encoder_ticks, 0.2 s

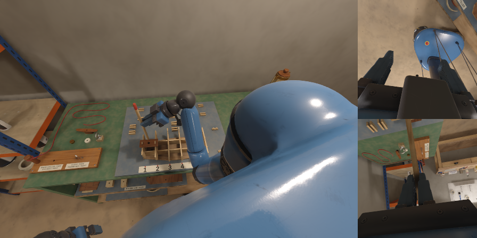R joints 16 7 138 55 -109 -36, 465 -144 1182, 46 67 -58, -83 56 -1, 11. L joints 19 -22 137 0 -115 -19, 271 281 954, 0 0 -100, 0 -100 0, 94. Torso joints 764. Base. Head -38 53. Camera 88 -46 1682, 48 -37 -80, -62 -79 0
2226,2129,3617,2672,808,1640,11,2263,1796,3604,2048,744,1833,94,764,0,0,2048,1616,2650

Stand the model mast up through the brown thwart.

2230,2094,3608,2678,829,1606,0,2262,1797,3603,2048,744,1834,94,764,0,0,2048,1616,2650
